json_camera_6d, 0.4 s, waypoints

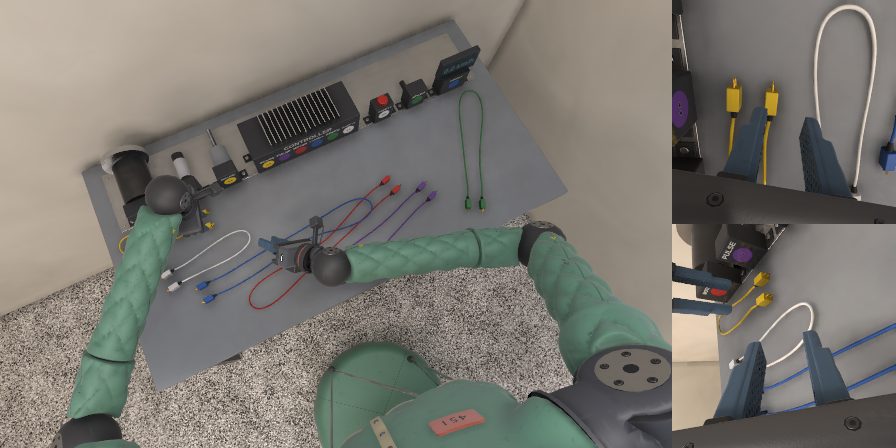R -168 45 1069, -76 -24 60, 64 -10 76, 31. L -345 -5 1095, 5 26 96, 26 93 -26, 28. Base. Camera 1141, 1 -27 -96
{"right": {"position": [-0.168, 0.045, 1.069], "rotation": [0.124, -0.966, -0.228, 0.637, -0.099, 0.764], "gripper": 0.031}, "left": {"position": [-0.345, -0.005, 1.095], "rotation": [0.963, -0.267, 0.027, 0.264, 0.928, -0.264], "gripper": 0.028}, "base": [0.000, 0.000, 0.000]}

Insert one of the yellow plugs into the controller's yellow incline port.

{"right": {"position": [-0.168, 0.045, 1.069], "rotation": [0.123, -0.966, -0.229, 0.637, -0.100, 0.765], "gripper": 0.031}, "left": {"position": [-0.346, -0.010, 1.120], "rotation": [0.973, -0.220, 0.064, 0.230, 0.937, -0.264], "gripper": 0.028}, "base": [0.000, 0.000, 0.000]}
